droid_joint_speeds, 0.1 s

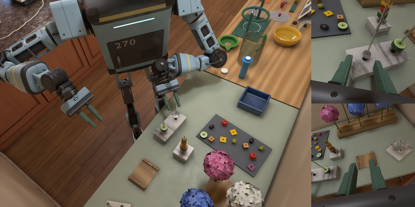R joints 52 77 -36 138 -120 47 28, 449 -242 291, 67 47 -58, 57 -82 0, 24. L joints 41 29 -83 132 -29 -103 -99, 342 96 88, 82 7 -57, 7 -100 -1, 41. Torso joints 476. Base. Camera 941 -108 972, -59 11 -80, 28 96 -7

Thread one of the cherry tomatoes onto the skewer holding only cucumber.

[0.01, 0.00, 0.01, 0.01, 0.00, 0.01, 0.01, 0.78, -0.52, 0.33, 0.38, 0.16, -0.31, -0.14, 0.26, 0.62, -0.002, 0.000, 0.000, 0.00]
